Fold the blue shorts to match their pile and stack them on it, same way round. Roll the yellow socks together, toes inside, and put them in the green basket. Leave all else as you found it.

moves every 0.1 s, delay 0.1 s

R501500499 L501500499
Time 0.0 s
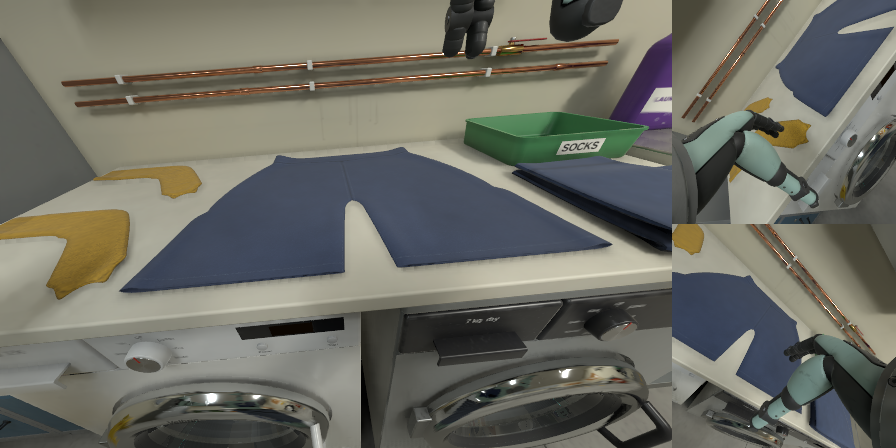C535 R519496283500600500512500599081t513490603i518589604m503590605e580489244 L408521274500600500488500401081t513510603i518411604m503410605e366526211 E508506

E490499
E466496
E433492
E401488
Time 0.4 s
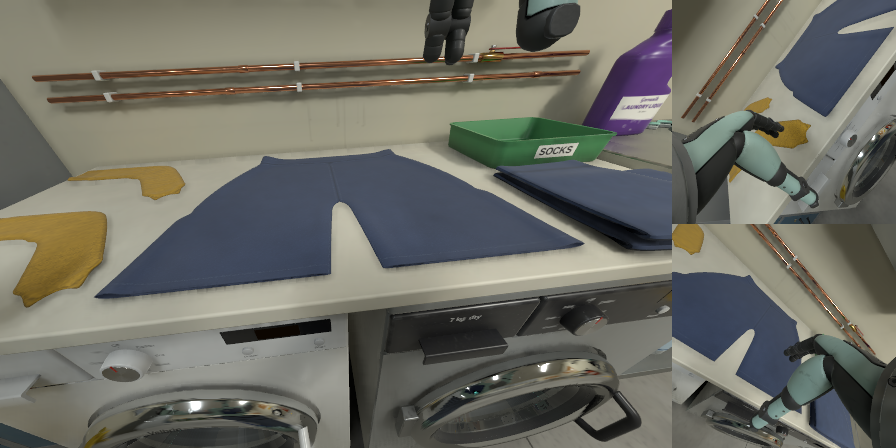C534 R509497285500600500496500600081t513490603i518589604m503590605e575489256 L401521259500600499504499400081t513510603i518411604m503410605e369526191 E497505

E380485
E374485
E386486
E413490
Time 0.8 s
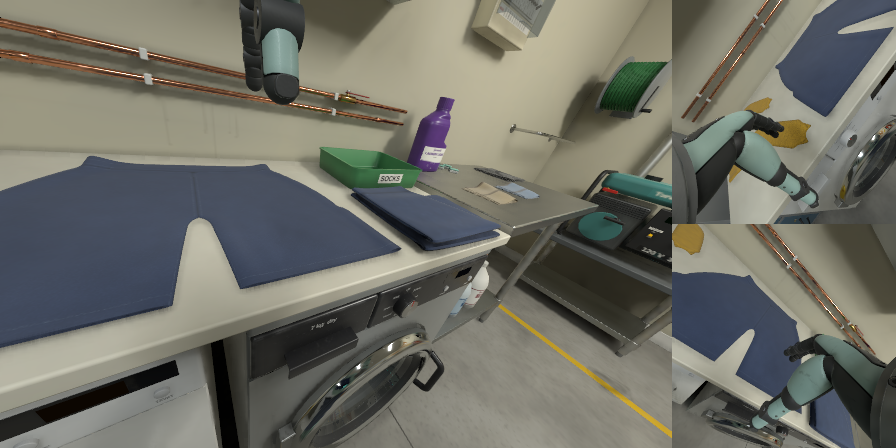C526 R484499283500600500456500590081t513490603i518589604m503590605e556492284 L396524215500600500544499410081t513510603i518411604m503410605e395529140 E470501

R501500499 E448494
hold
hold
hold
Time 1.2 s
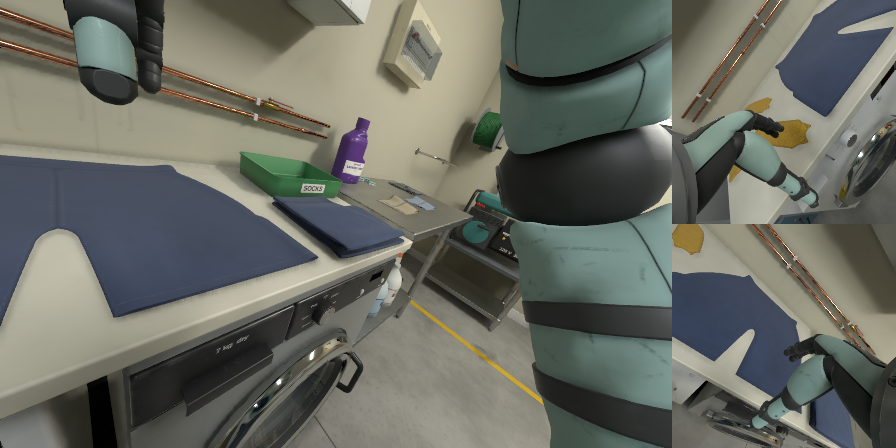C522 R474501280500600500441500581081t513490603i518589604m503590605e545494292 L399526197501600500559499419081t513510603i518411604m503410605e411530123 E460500

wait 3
L501499499
R502497498e503495498 L501496498
R502492498e506488494 L502492498e502492498
R503486497501500501500e508482493 L503488498501500501500e502486497
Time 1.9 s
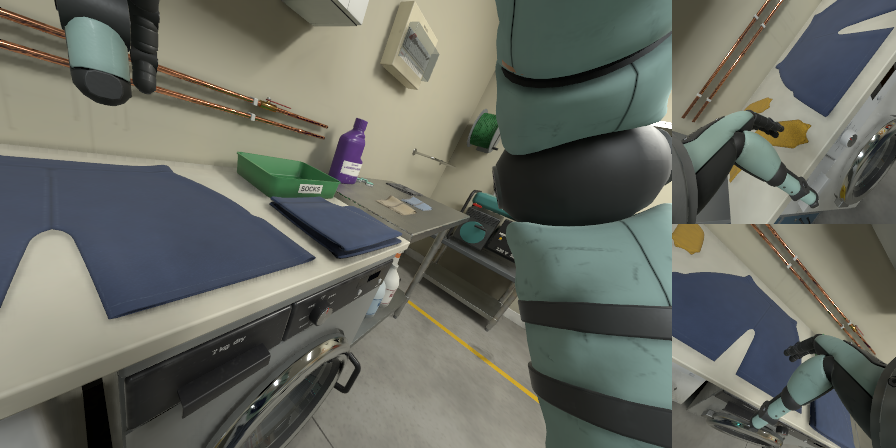C522 R474501280500600500441500581081t513490603i518589604m503590605e546492291 L399526197501600500559499419081t513510603i518411604m503410605e412530123 E460500

R503484498e509479493 L503484498e503482496
R502481498e509475492 L502480498e504476495
R502478499e508473491 L502478499e503474496
R502475499e508471490 L502475500e502473498
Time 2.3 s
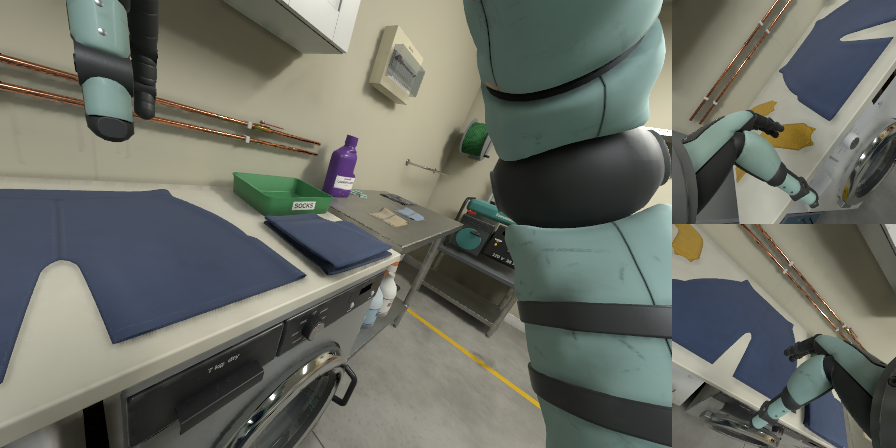C519 R469505285500600501439499579081t513490603i518589604m503590605e544495295 L395530202500600500561500420081t513510603i518411604m503410605e410534126 E460500

R502476499e507472490 L501475500e502473498
R501478500e506474492 L501477499e503474497
R501480500501500501500e505476493 L501480499e504475495
R501482500e505478495 L501482500e505476494
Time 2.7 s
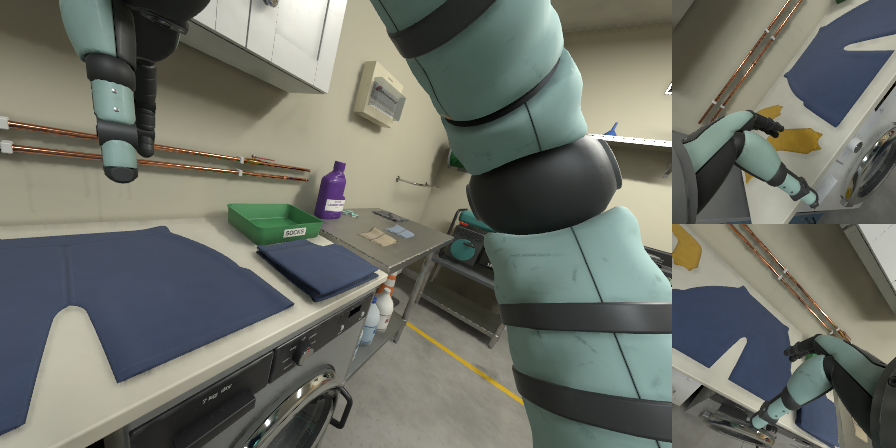C516 R463509292499600501438499579081t513490603i518589604m503590605e541497298 L391534207500600500562500421081t513510603i518411604m503410605e407537131 E460500

R501482500e504478494 L501481500e504476495
R501482499e504477494 L501481500501500501500e504476496
R501481499e504477494 L501481500e504476496
R501479500e504476493 L501479500e504474497
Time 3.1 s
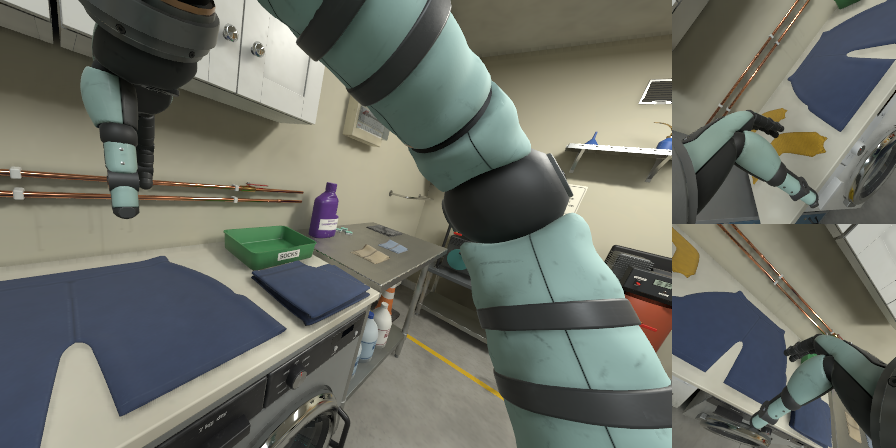C513 R458513297499600501437498578081t513490603i518589604m503590605e538498301 L386538212499600501562501422081t513510603i518411604m503410605e406537134 E460500

R501480500e504477493 L501480500500500500500e504474497
R501482500e503478494 L501482500e504475496
R501481501e503478494 L502481500e504475497
R501481500500500500500e503478494 L501480500e504475497
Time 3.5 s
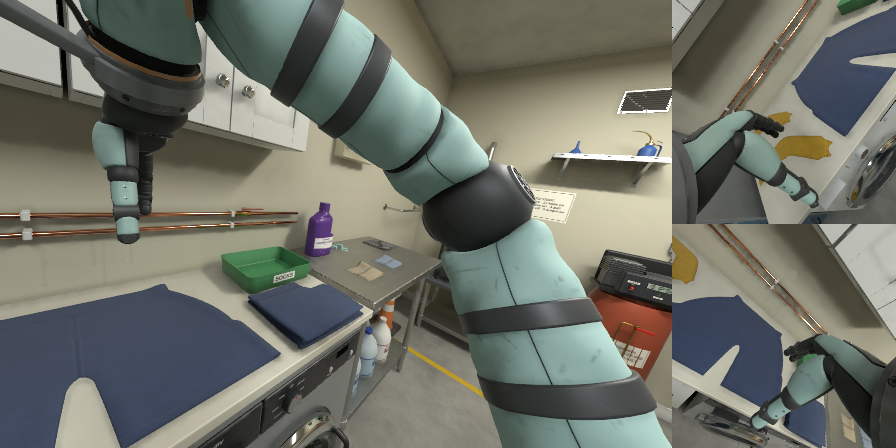C511 R452517304499600501437498577081t513490603i518589604m503590605e534502306 L381542218499600501563501422081t513510603i518411604m503410605e403540138 E460500

R501483500e503479494 L501482499e504475497
R501482500e503479494 L501482499500500500500e504475497
R501481500e503479494 L501481500e504475498
R501482500e502479494 L501481500e504475498
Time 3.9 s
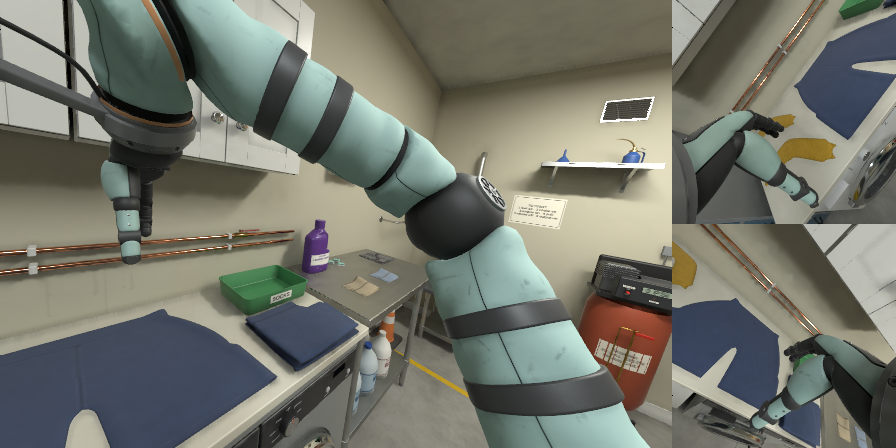C509 R447520309499600501436498577081t513490603i518589604m503590605e530502308 L377545222500600501563501423081t513510603i518411604m503410605e401539142 E460500

R501482501e502479494 L501481500e504475498
R501480500499500500500e502479494 L501480500e504475499
R501482500e502480495 L501482500500500500500e504476498
R501483500e502480495 L501482500e504476498
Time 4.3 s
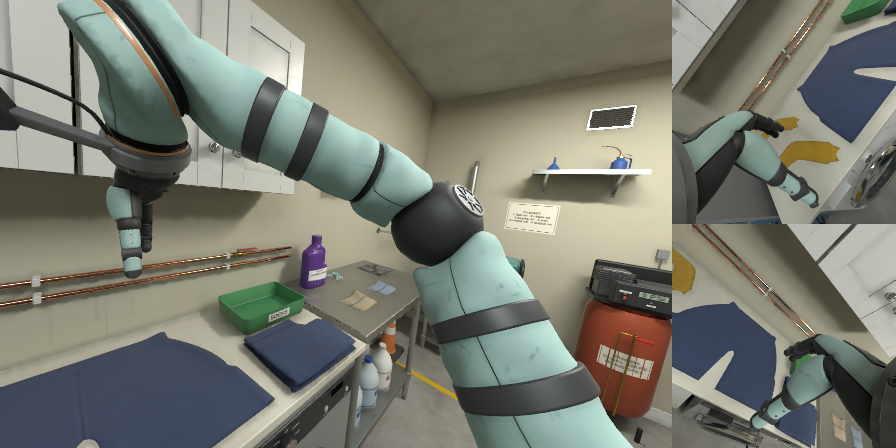C506 R442523314499600500436499577081t513490603i518589604m503590605e526505311 L372548228500600500564500423081t513510603i518411604m503410605e399540146 E460500

R501481500e502479494 L501480501e504475499
R501480500e501479494 L501480500e504475499
R501481500e501479495 L501481500e504476498
R501482500e501479495 L501482500e504475498
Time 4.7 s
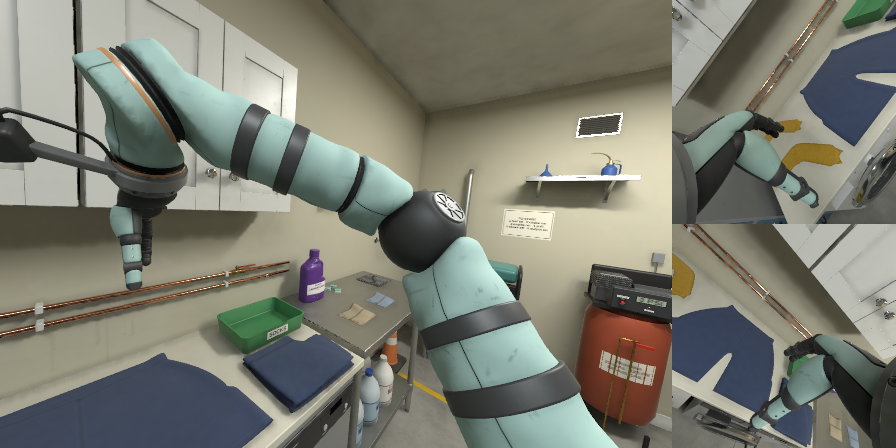C505 R439524318500600500436499577081t513490603i518589604m503590605e524505312 L369549231500600500564500423081t513510603i518411604m503410605e398538149 E460500

R501481501e501478495 L501480500500500500500e504474499
R501481501500500500500e501478495 L501481500e504473499
R501484500e501479496 L501484500e505474497
R501488500e501483498 L501488500e504478498
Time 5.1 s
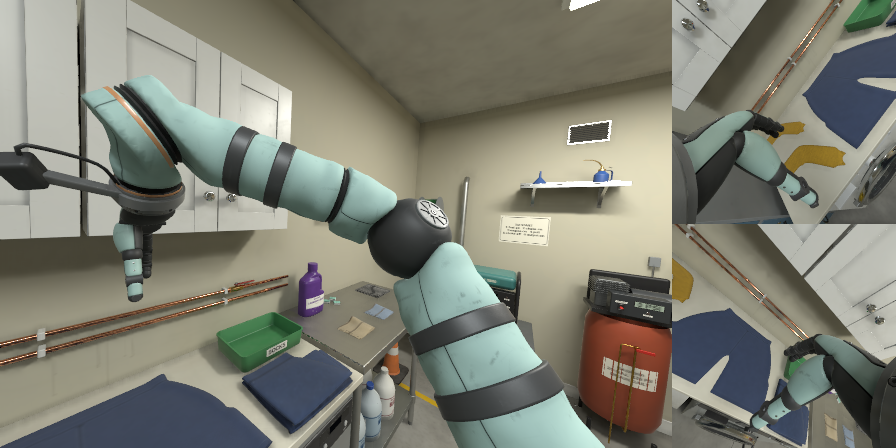C503 R435527323500600500436500577081t513490603i518589604m503590605e520507314 L365552236500600500564500423081t513510603i518411604m503410605e396538152 E460500

R501492500e501488498 L501491500e502485499
Re500494498 L501496500499500500500e501492501
R501499501
R501499501
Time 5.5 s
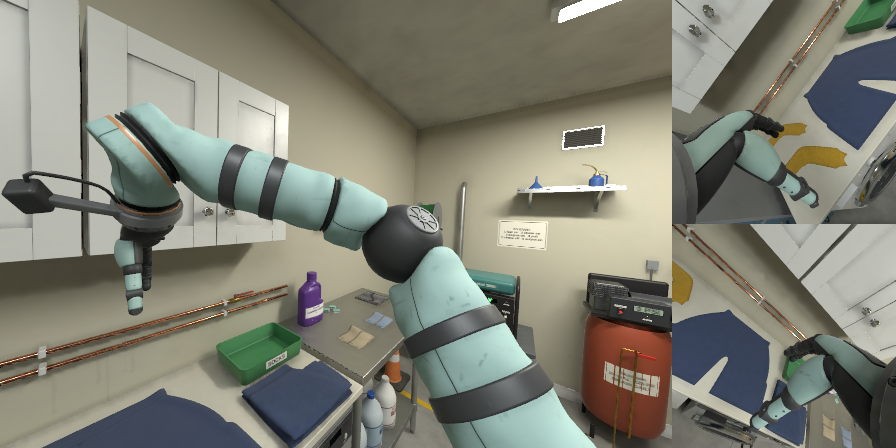C503 R434529324500600500436500577081t513490603i518589604m503590605e520508315 L364554237500600499564499423081t513510603i518411604m503410605e396538153 E460500

L501499500
R502499498500500500500
hold
E507505
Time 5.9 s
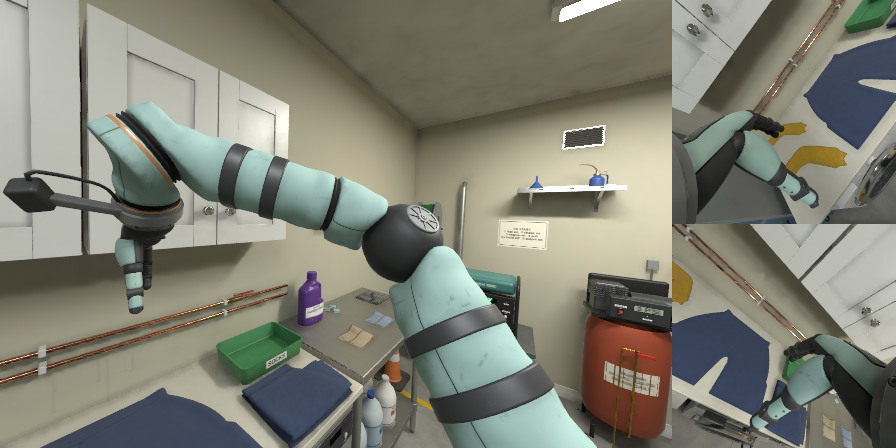C503 R434529324500600500436500577081t513490603i518589604m503590605e520508315 L364554237500600499564499423081t513510603i518411604m503410605e396537153 E460500

R501499500 E528521
E560545
E593570
E617589
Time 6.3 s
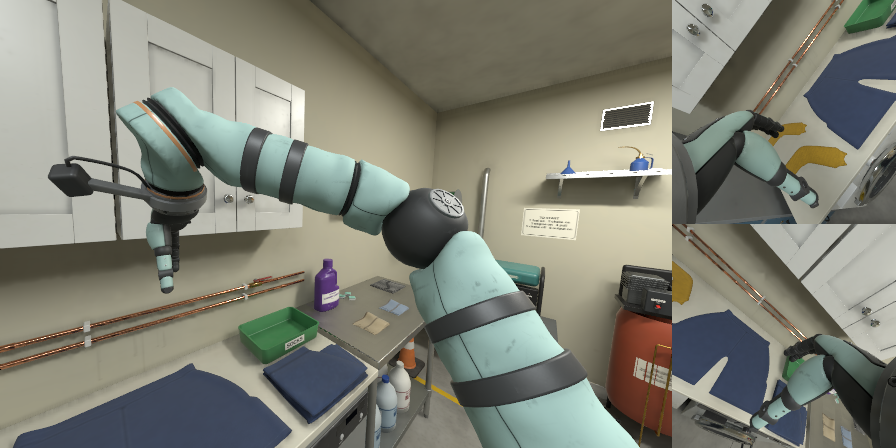C510 R449526333500600500448500586081t513490603i518589604m503590605e533505310 L367551258500600499551499414081t513510603i518411604m503410605e386534170 E469507

E627597
E622593
E602578
E569552
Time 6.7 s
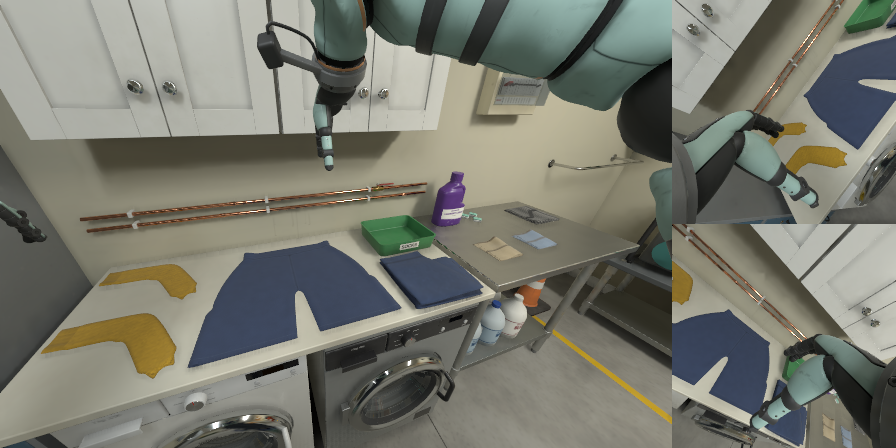C534 R511516345500600500500500600081t513490603i518589604m503590605e571495282 L402541322500600499500499400081t513510603i518411604m503410605e373524237 E500530

hold
hold
hold
hold
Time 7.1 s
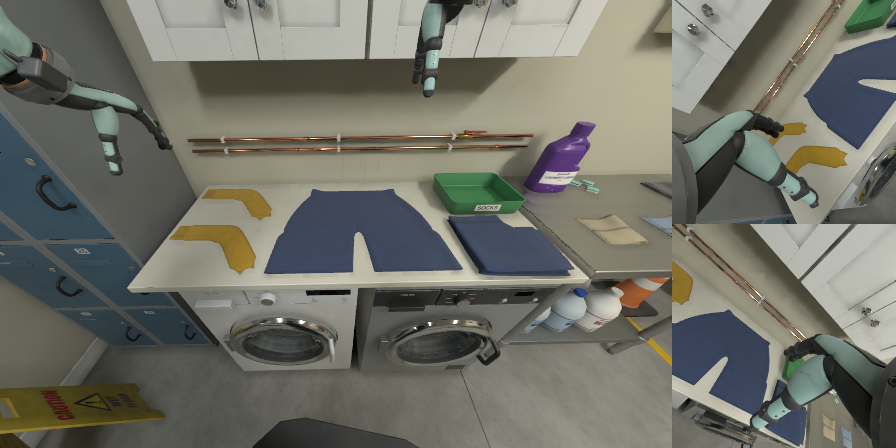C541 R532513342500600500517500598081t513490603i518589604m503590605e580492270 L421538339500600499482499402081t513510603i518411604m503410605e377521261 E510538

hold
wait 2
R501502499 L501501499
R501506499e500504500 L501505499e500505501
R501511499e500509500 L500511499e499512502
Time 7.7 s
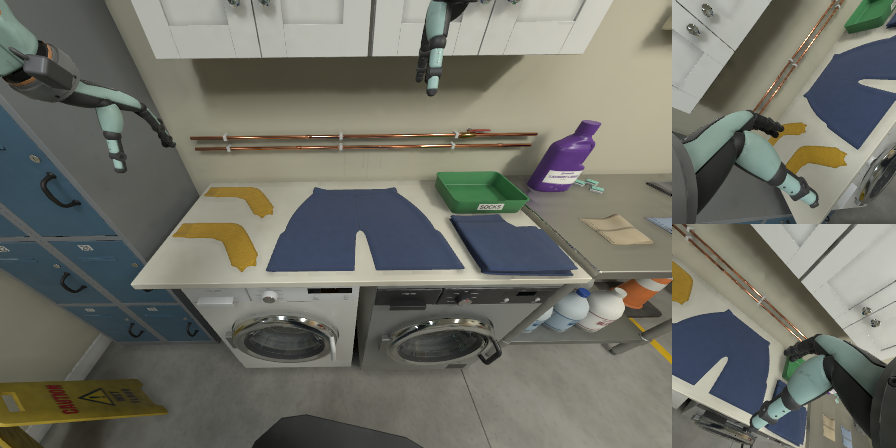C541 R532513342500600500517500598081t513490603i518589604m503590605e580491270 L421538339500600499482499402081t513510603i518411604m503410605e377521261 E510538

R501517500e500515502 L500516500e499519503
R500520500499500500500e501518502 L501520501e499524504
R500524500e503520503 L501524500e498527505
R501525500e505520503 L501525499499500500500e497527505
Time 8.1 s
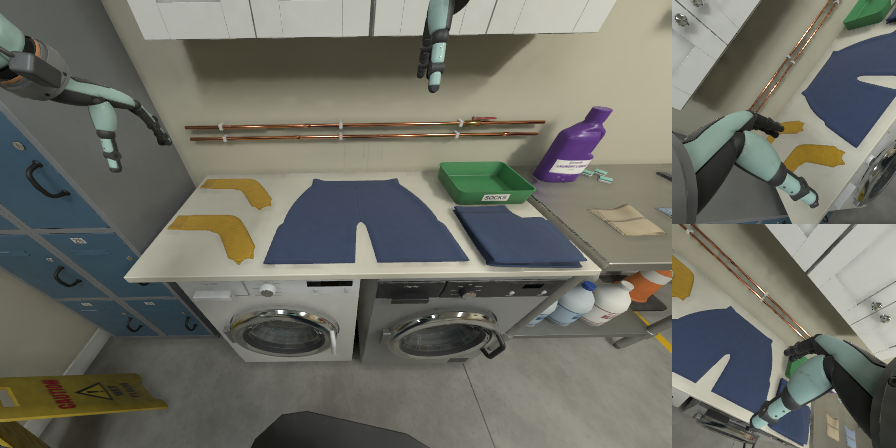C543 R532514339500600499517501598081t513490603i518589604m503590605e581491268 L420539336500600499482499402081t513510603i518411604m503410605e375523259 E510538

R501521499e504520503 L501521499e498527506
R501519498e503520503 L500519499e498528507
R501520499e503520503 L501519499e498529507
R500520499e503520504 L501520499e498529507
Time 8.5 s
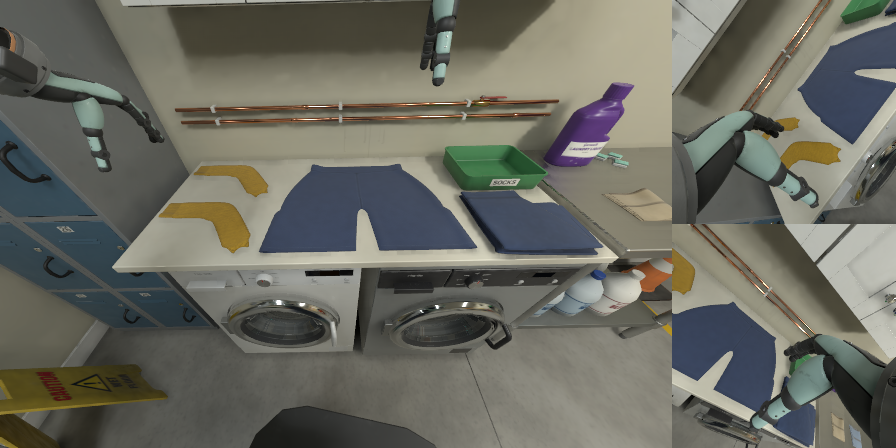C545 R531513334500600499517501598081t513490603i518589604m503590605e581488264 L419538331500600499483499402081t513510603i518411604m503410605e373524256 E510538

R500521499e503520504 L500521499e498529508
R501519499e503519504 L500519499e499529508
R501518498e503520504 L501517499e499528509
R501519498e503520504 L501519498e499529509
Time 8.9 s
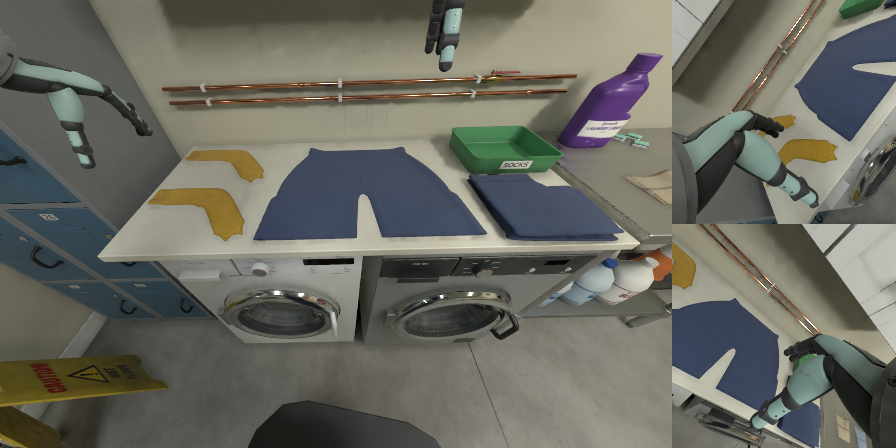C547 R530512330500600499517501598081t513490603i518589604m503590605e582488261 L418536327500600499483499402081t513510603i518411604m503410605e372528255 E510538

R500520499e503520505 L501521498e499530509
R500519499e503520505 L500519499e500528509
R501519498e503520504 L500518499e500528510
R501519498e503521505 L501519498e500529510
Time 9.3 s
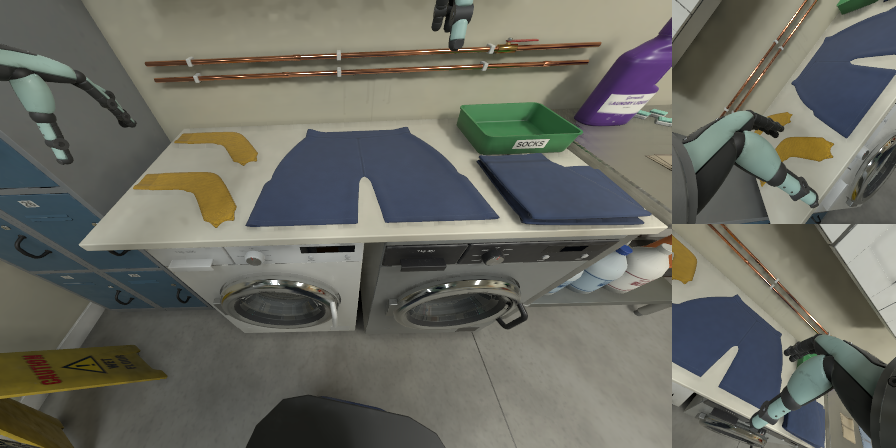C550 R529509323500600499517501599081t513490603i518589604m503590605e583484257 L417534320500600499483499402081t513510603i518411604m503410605e370529253 E510538

R500518498e502521505 L501519498e500528510
R500520498e503521505 L500520499e500529510
R501519498e503521505 L500519498e501528510
R501517498e502521505 L500517498e501527510
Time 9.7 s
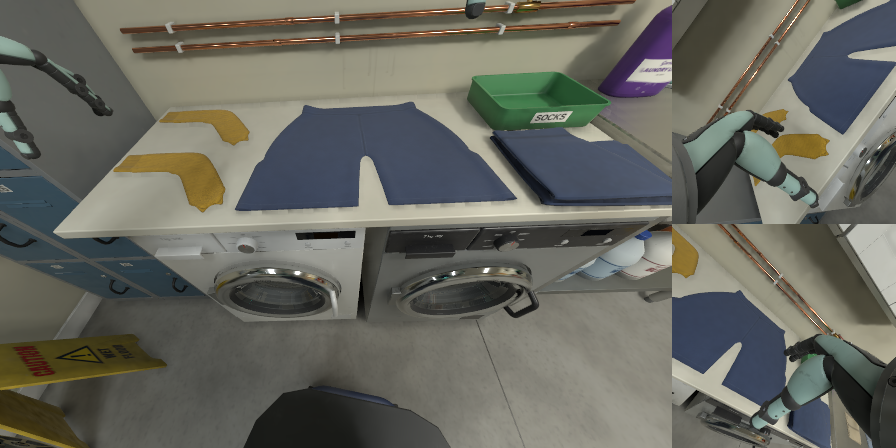C553 R528506318500600499517501599081t513490603i518589604m503590605e583483253 L416531314500600499483499401081t513510603i518411604m503410605e369532251 E510538

R500517497e502521505 L501517498e501527511
R500515497e501520504 L501515497e502525510
R500510496e500518503 L500510497500500500500e502521509
R500504496501500500500e499510501 L500504497
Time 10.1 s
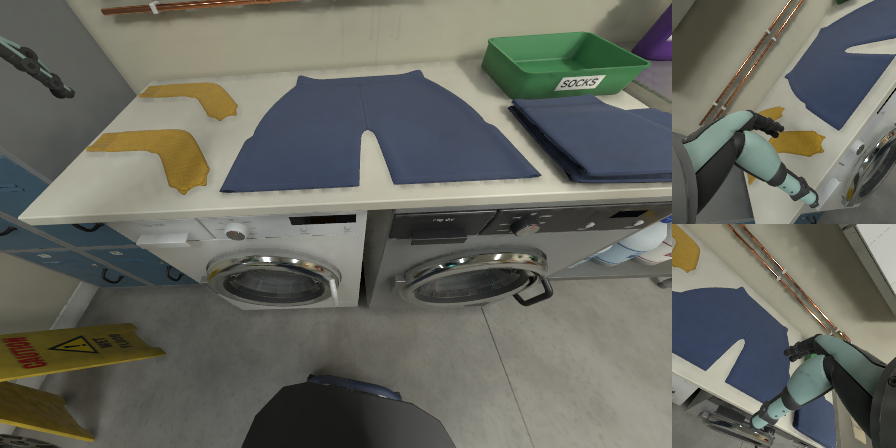C557 R526499309500600499516501599081t513490603i518589604m503590605e582478248 L414524305500600499483499401081t513510603i518411604m503410605e369529247 E510538

R500499496 L500500497501500500500
hold
hold
hold
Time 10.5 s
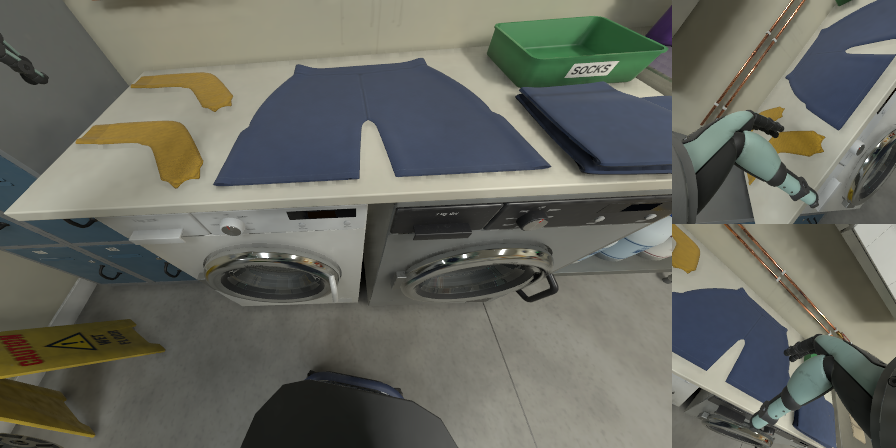C557 R526498308500600500517500599081t513490603i518589604m503590605e582479247 L414523305500600500483500401081t513510603i518411604m503410605e369530248 E510538

hold
B501502498
B506511490
L500501499 B513525479
